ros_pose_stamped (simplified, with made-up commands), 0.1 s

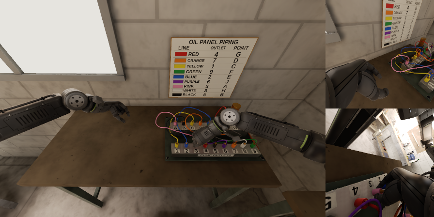R 438 -161 62, 24 15 -96, -50 86 0, 2, tips 9 29 104, 13 51 105, 6 38 53, -9 36 47, -19 35 43. L 505 170 178, -24 -57 -79, -96 25 11, 17, tips 13 -19 105, 13 -60 105, 6 -37 62, -8 -34 55, -18 -32 50. Base. Head 0 42. Camera 135 2 566, 74 0 -67, 0 -100 0
right_pose: {position: {x: 0.4383, y: -0.1614, z: 0.0625}, orientation: {x: -0.259, y: 0.955, z: 0.039, w: 0.138}}
right_gripper: {position: 0.0024}
right_thumb: {thumb_x: 0.0089, thumb_y: 0.0294, thumb_z: 0.1035}
right_index: {index_x: 0.0131, index_y: 0.0511, index_z: 0.1052}
right_middle: {middle_x: 0.0056, middle_y: 0.0377, middle_z: 0.0531}
right_ring: {ring_x: -0.0087, ring_y: 0.0361, ring_z: 0.0472}
right_little: {little_x: -0.0186, little_y: 0.0349, little_z: 0.0426}
left_pose: {position: {x: 0.5048, y: 0.1700, z: 0.1775}, orientation: {x: 0.594, y: -0.736, z: 0.154, w: 0.286}}
left_gripper: {position: 0.0167}
left_thumb: {thumb_x: 0.0128, thumb_y: -0.0190, thumb_z: 0.1046}
left_index: {index_x: 0.0128, index_y: -0.0602, index_z: 0.1049}
left_middle: {middle_x: 0.0055, middle_y: -0.0365, middle_z: 0.0625}
left_ring: {ring_x: -0.0080, ring_y: -0.0340, ring_z: 0.0550}
left_little: {little_x: -0.0177, little_y: -0.0325, little_z: 0.0500}
base: {forward: 0.0000, left: 0.0000, turn_left: 0.000}
head: {pan: 0.001, tilt: 0.733}

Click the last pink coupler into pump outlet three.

right_pose: {position: {x: 0.4389, y: -0.1626, z: 0.0556}, orientation: {x: -0.259, y: 0.956, z: 0.037, w: 0.135}}
right_gripper: {position: 0.0000}
right_thumb: {thumb_x: 0.0154, thumb_y: 0.0530, thumb_z: 0.0935}
right_index: {index_x: 0.0180, index_y: 0.0253, index_z: 0.0931}
right_middle: {middle_x: 0.0055, middle_y: 0.0378, middle_z: 0.0530}
right_ring: {ring_x: -0.0087, ring_y: 0.0362, ring_z: 0.0473}
right_little: {little_x: -0.0180, little_y: 0.0352, little_z: 0.0433}
left_pose: {position: {x: 0.5057, y: 0.1694, z: 0.1773}, orientation: {x: 0.594, y: -0.736, z: 0.153, w: 0.286}}
left_gripper: {position: 0.0165}
left_thumb: {thumb_x: 0.0127, thumb_y: -0.0192, thumb_z: 0.1045}
left_index: {index_x: 0.0126, index_y: -0.0605, index_z: 0.1049}
left_middle: {middle_x: 0.0055, middle_y: -0.0366, middle_z: 0.0627}
left_ring: {ring_x: -0.0080, ring_y: -0.0340, ring_z: 0.0543}
left_little: {little_x: -0.0174, little_y: -0.0325, little_z: 0.0495}
base: {forward: -0.0001, left: 0.0001, turn_left: 0.000}
